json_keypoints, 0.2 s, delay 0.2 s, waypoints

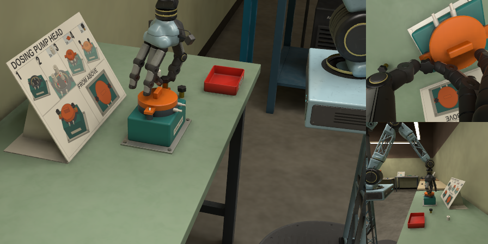R 572 52 148, 0 0 -100, 57 82 0, 23, tips 0 -25 175, 30 95 176, 0 22 178, -30 94 177. Camera 248 1566 856, 15 -86 -48, -98 -19 3
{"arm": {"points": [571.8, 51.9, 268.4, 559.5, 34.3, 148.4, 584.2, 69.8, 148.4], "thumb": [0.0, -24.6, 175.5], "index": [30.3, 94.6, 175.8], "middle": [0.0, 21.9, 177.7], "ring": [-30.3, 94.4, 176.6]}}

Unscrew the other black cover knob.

{"arm": {"points": [571.3, 52.0, 268.0, 557.6, 32.7, 148.1, 584.4, 71.4, 148.0], "thumb": [0.0, -27.0, 175.5], "index": [30.3, 94.8, 175.6], "middle": [0.0, 24.2, 177.9], "ring": [-30.3, 94.4, 176.7]}}
